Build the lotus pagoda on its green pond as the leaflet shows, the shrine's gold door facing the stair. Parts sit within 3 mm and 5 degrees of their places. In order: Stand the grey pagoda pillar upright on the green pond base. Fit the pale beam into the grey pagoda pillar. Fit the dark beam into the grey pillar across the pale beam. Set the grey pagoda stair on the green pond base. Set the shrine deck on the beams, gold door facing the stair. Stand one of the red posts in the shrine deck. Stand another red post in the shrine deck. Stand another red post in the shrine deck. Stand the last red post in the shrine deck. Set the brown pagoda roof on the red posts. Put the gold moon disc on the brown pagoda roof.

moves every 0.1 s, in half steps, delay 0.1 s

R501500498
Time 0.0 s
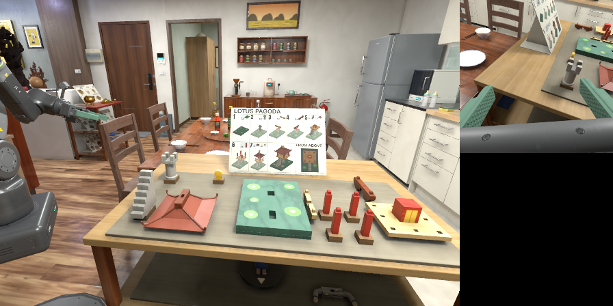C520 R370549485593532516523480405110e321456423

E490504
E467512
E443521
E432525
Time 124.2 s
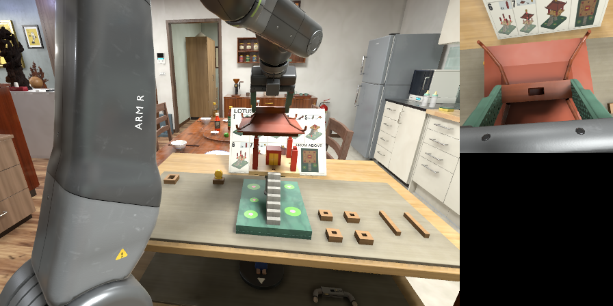C520 R529531421506585553599500487084e479459315

R509522508
R500518500
R498514497
R498510497
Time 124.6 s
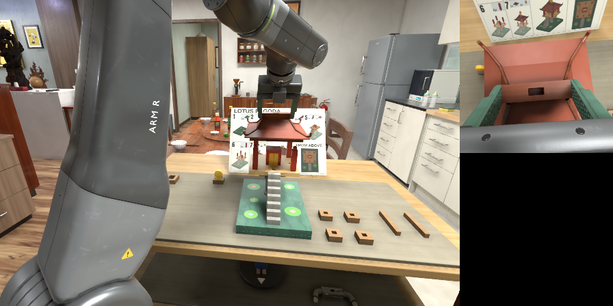C520 R534536425507584553599500487084e483460319

R498504497
hold
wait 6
R498498497
R498502497
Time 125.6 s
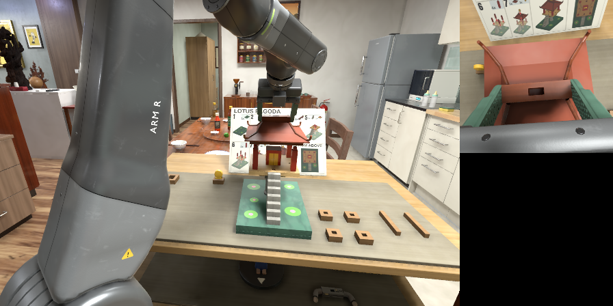C520 R534538425507584553599500487084e483460320

R498506497
R498508497
R496506498
R496506498
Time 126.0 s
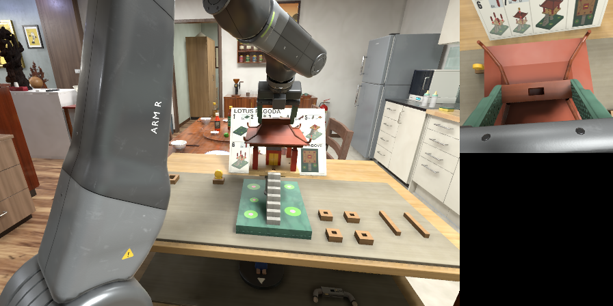C520 R534540425507584553599500487084e484461320

R498506497
R498506497
R498504497
hold
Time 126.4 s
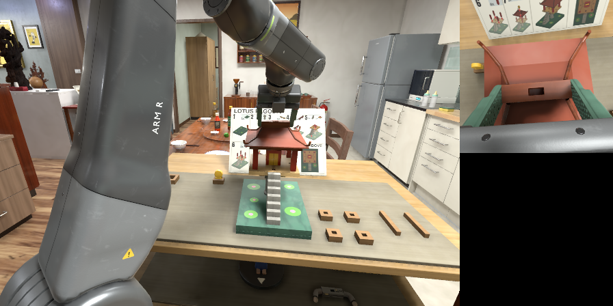C520 R534542425507584553599500487084e484461320

hold
R499498498500498500514
hold
R498498497500500500500
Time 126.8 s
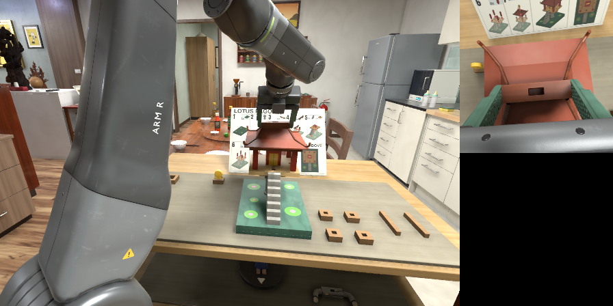C520 R534543425506584553599500488084e484461321

hold
hold
hold
R498496497
R495482491502500499500
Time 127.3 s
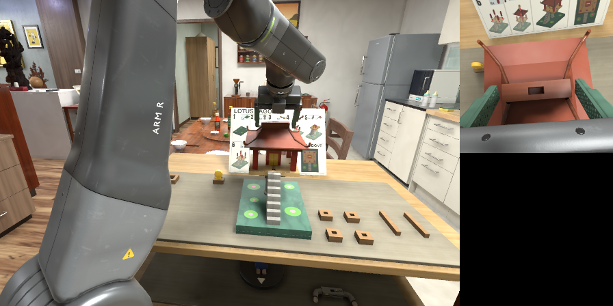C520 R534543425506584553599501488098e484461321

R493464485503502498460
R487450490513504497460
R479446499522508498460
R458454515526510500460
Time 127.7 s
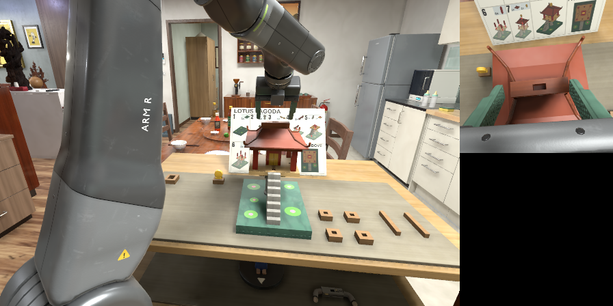C520 R533536423508582557599500486083e480459316

R442464533531510504474
R432480546532512508500
R428494551531516511500
R431504552528520513500
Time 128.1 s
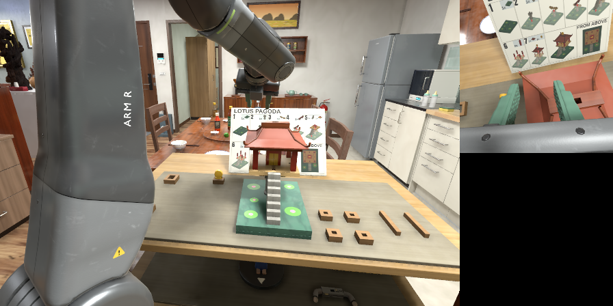C520 R521528429511568573597507479043e473457312

R436512548524524514500
R442518546520526512500
R445520543516528510500
R450522540512530509500
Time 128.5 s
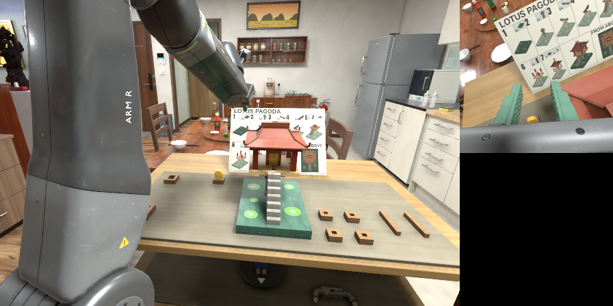C520 R506532442521554582589523462036e470457316

R454524536507530509500
R458528533502530509500
R458530531498532507500
R463534527498534507500
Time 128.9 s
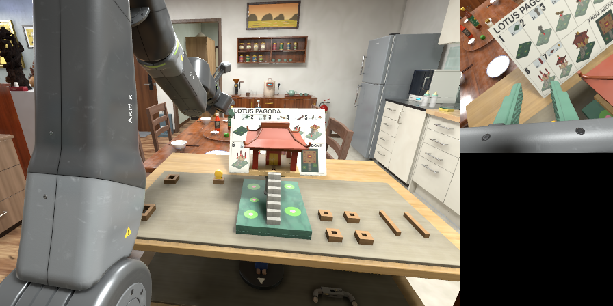C520 R497537449534553578578530446036e465460326

R467536526495534507500
R470538523493534508500
R472542519492534509500
R476542514489532509500
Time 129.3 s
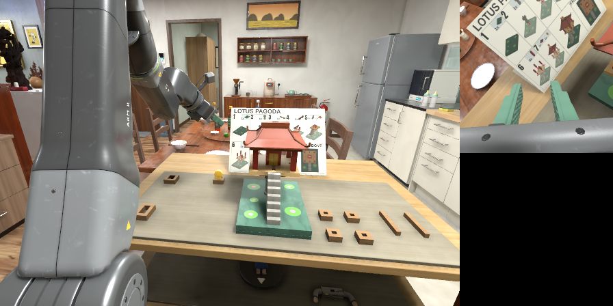C520 R489546455549558565560532426036e458465339

R479544512487530510500
R482546509487530510500
R483546508487530510500
R487548506486530511500
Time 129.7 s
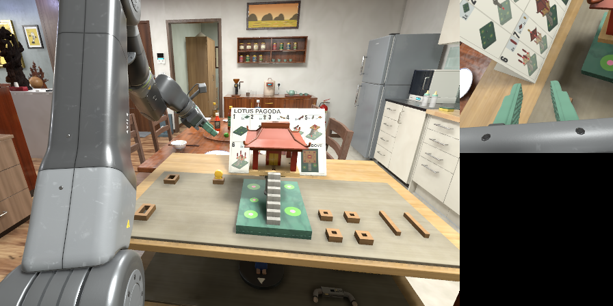C520 R484558458559568543535527410036e451472352

R490550503484530512500
R493554501484528512500
R496556498483526514500
R496556495484526515500
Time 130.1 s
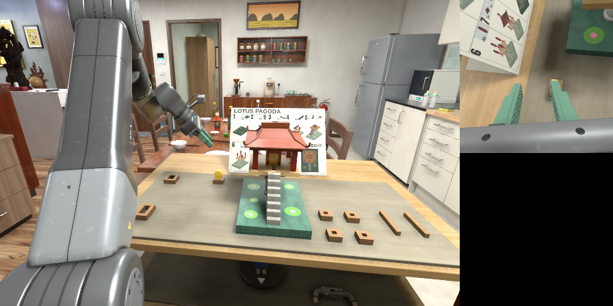C520 R481570459559578521512517402036e448482364

R498556494484526515500
R501554494484522512500
R502550493486516511500
R502544493489510509500
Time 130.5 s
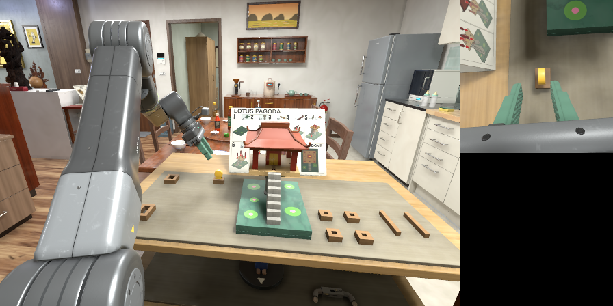C520 R481582459553585501493505400036e447492374

R505536493492506503500
R508524497
R508514497
hold
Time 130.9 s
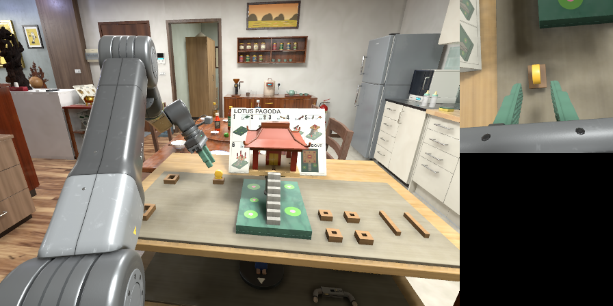C520 R482590458550586495489500401036e448498379

R503500498
hold
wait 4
R503498498
hold
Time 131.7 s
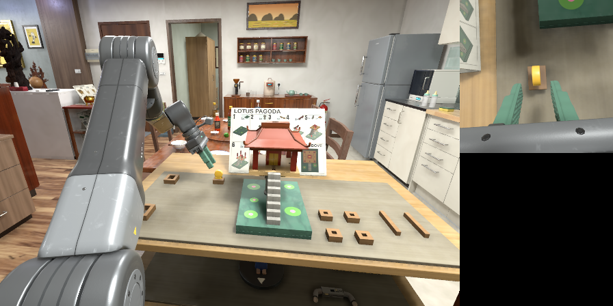C520 R482590458550586495489500401036e448498379

hold
hold
R509514498498502501500
R518530496
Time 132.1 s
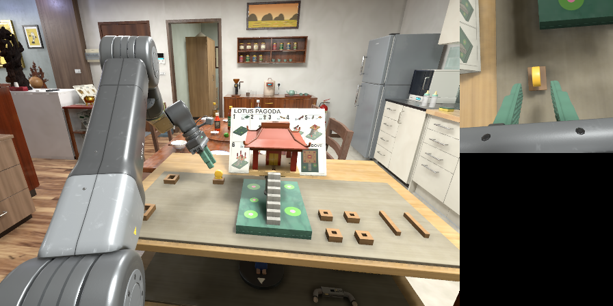C520 R483590458550586495489500401036e449498379

R520536497
R519534495500502500500
R516528495
R513520497
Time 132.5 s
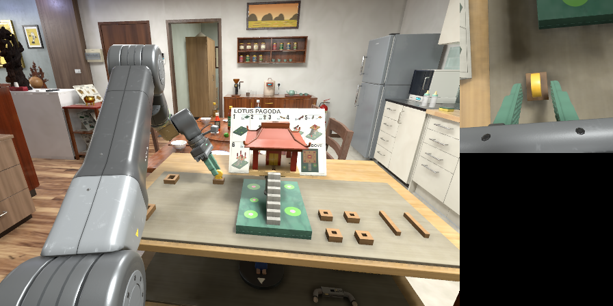C520 R487598457550586493487499401036e451502382

R509510498
R505506496
hold
hold
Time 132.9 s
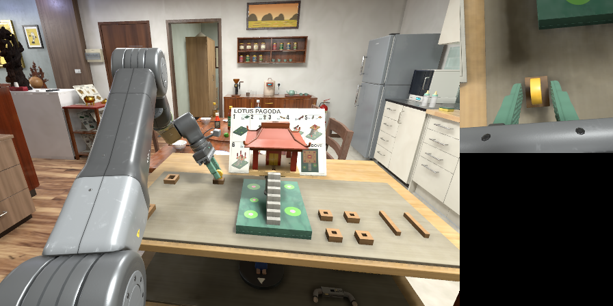C520 R489601457550586493487499401036e452503383

R502498499500500500464
hold
hold
hold
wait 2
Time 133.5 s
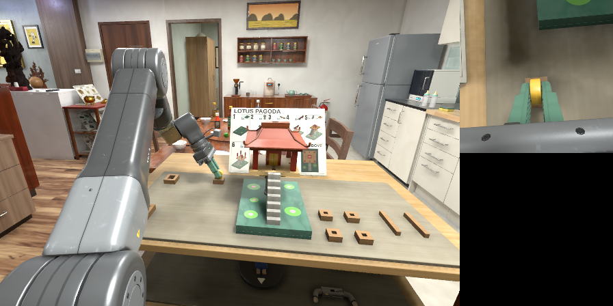C520 R489601457550586493487499401013e452503383

hold
hold
R499482498
R499464498
R500444497
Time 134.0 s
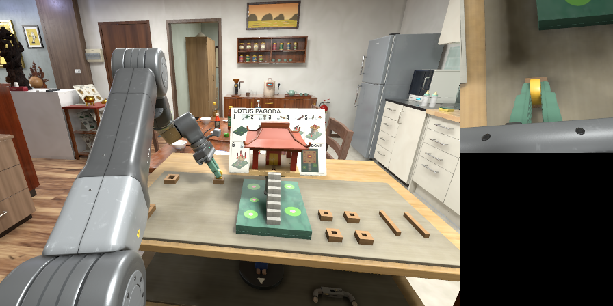C520 R489600457550586493487499401011e452503383

R503430498
R505414493
R508402491
R516396488
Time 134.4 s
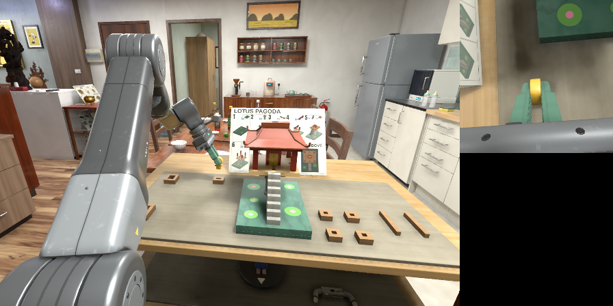C520 R489585457550586493487499401011e452496378

R522398483
R530402477
R538406470
R544410465
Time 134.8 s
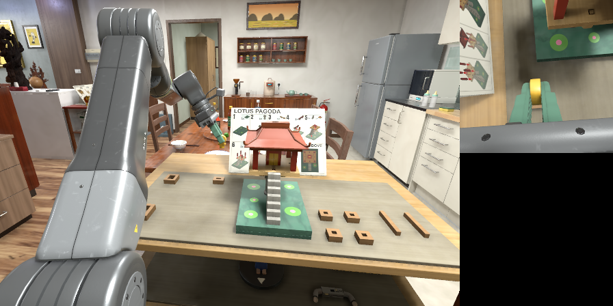C520 R493565454550587493487499401011e455486370

R549416462
R556422458
R559426456
R563430451
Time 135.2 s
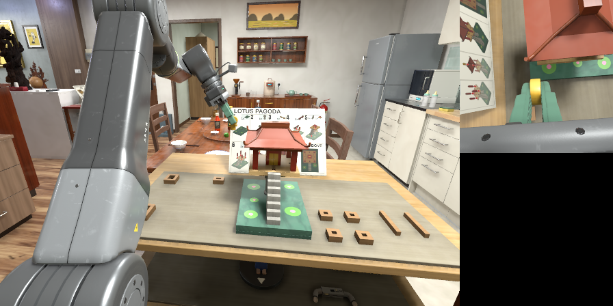C520 R505544446550587493487499401011e460478360

R566436448
R568442447
R570450447
R567464450
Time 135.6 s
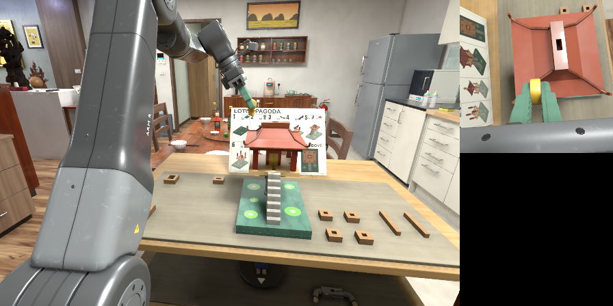C520 R518531436550587493487499401011e466471351

R558480454
R544498463
R532516472
R519526485
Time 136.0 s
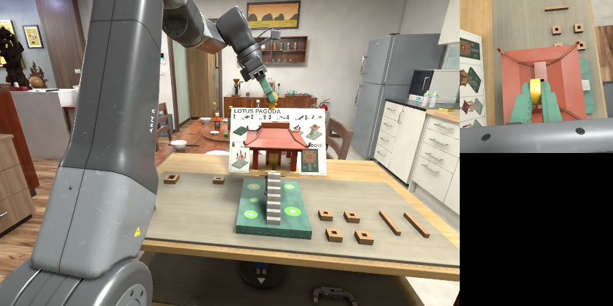C520 R533525425549587493487499401011e470468344

R507526492
R499520496
R498514497
R497506500
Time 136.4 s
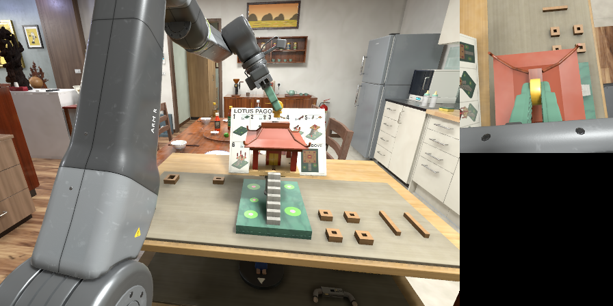C520 R535531423550586493487499401011e471468344

R499502498
hold
hold
hold
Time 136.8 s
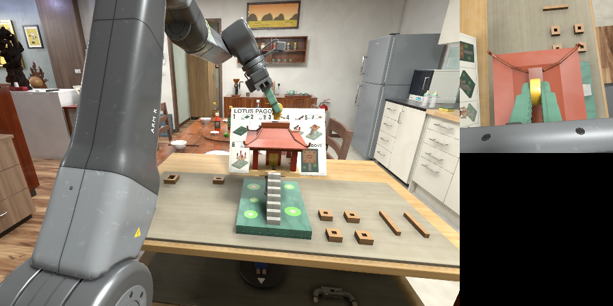C520 R536532423550586493487499401011e471468344

hold
R496498498
hold
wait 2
R498502497
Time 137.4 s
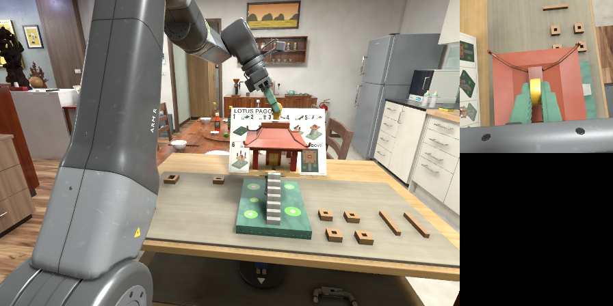C520 R535532423550586493487499401011e471468344

R496506498500498500500
R497508500
R497508500503498500500
R499508498
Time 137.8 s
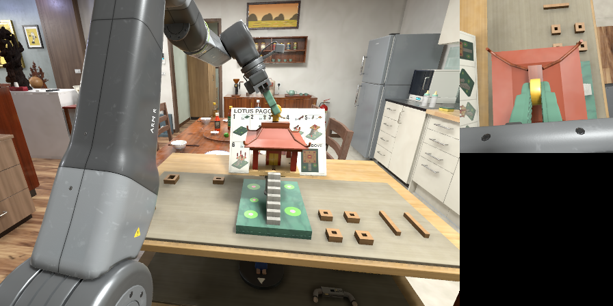C520 R535534424550587493488499401011e471468344

R498508497500500500500
R499510498
R499510498
R499510498
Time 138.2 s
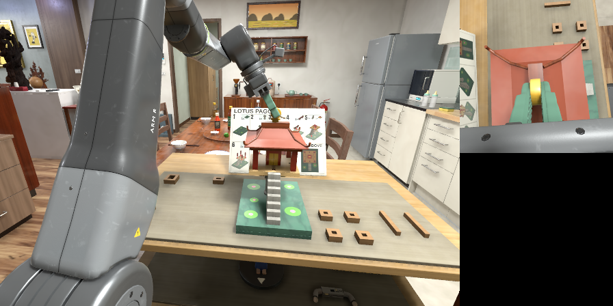C520 R535536424550587494488499401011e471468344

R499508498
R498506497
R498504497
hold
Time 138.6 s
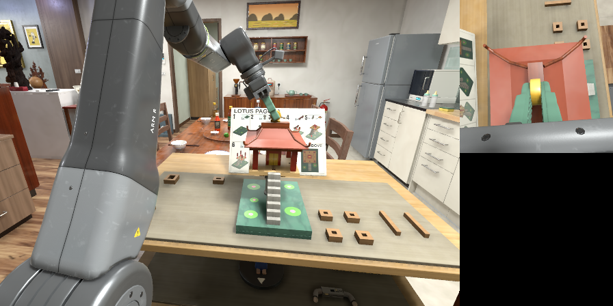C520 R535537424550586494488500401011e471468344

hold
hold
R499498498500500500500
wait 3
R499498496500500500515
hold
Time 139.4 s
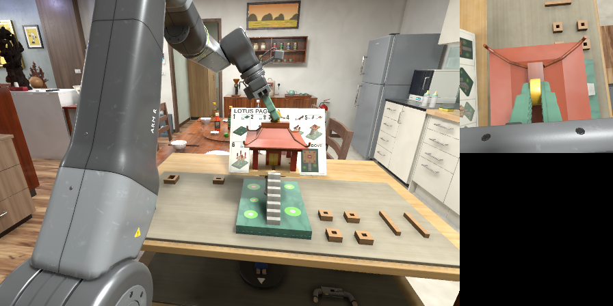C520 R535537424550586494488500401011e471468344

R499498498
hold
hold
R493490498
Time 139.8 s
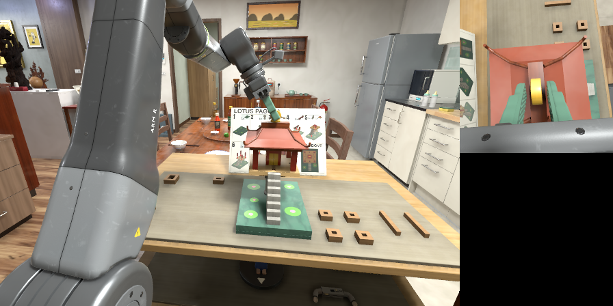C520 R535537424550586494488500401026e471468344

R483476498500500500540
R475458497501500502540
R469440494501500502540
R464428480500500500540
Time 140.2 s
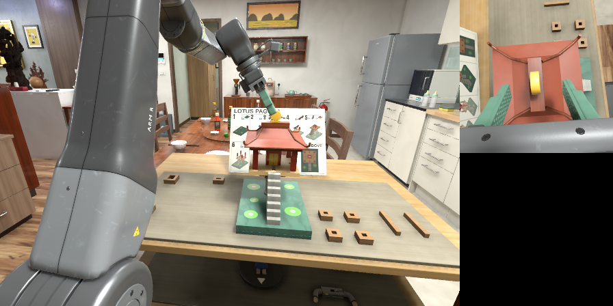C520 R531530424549587494488500401076e470467343

R463422463500500500524
R469430451
R475444449
R479464453
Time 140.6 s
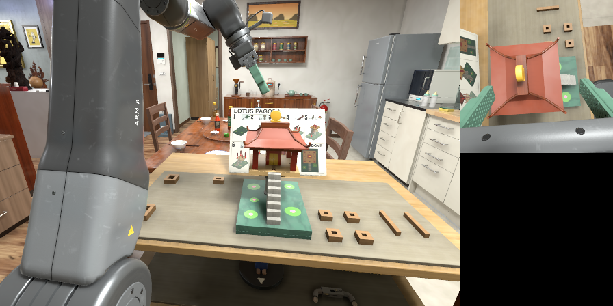C520 R523515415549587494489500401110e466462333

R482484458
R488502471
R493514485
R498514494
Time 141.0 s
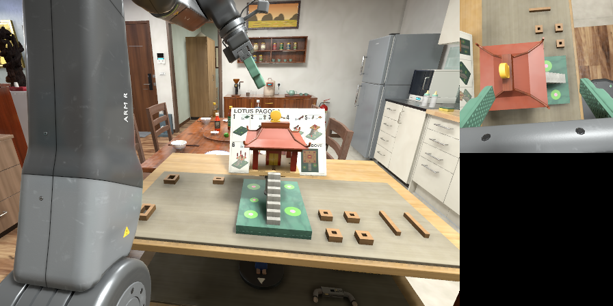C520 R520513408549587494489500401110e464459324

hold
hold
hold
R499500498
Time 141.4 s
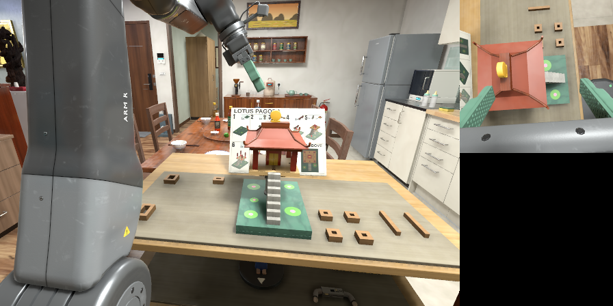C520 R520514408549587494488500401110e463459324

hold
hold
hold
hold
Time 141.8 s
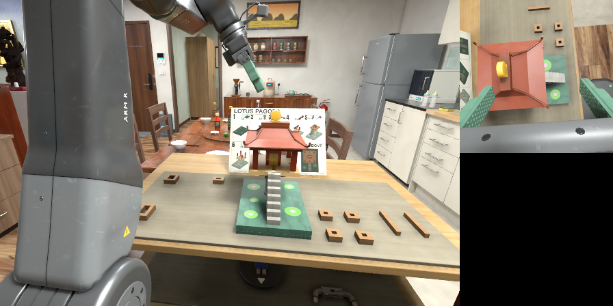C520 R520514408549587494488500401110e464459324

hold
hold
hold
hold
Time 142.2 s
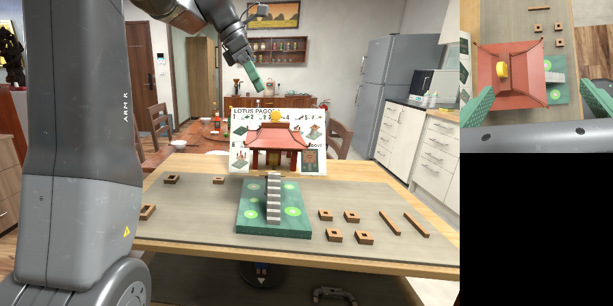C520 R520514408549587494488500401110e464459324

done
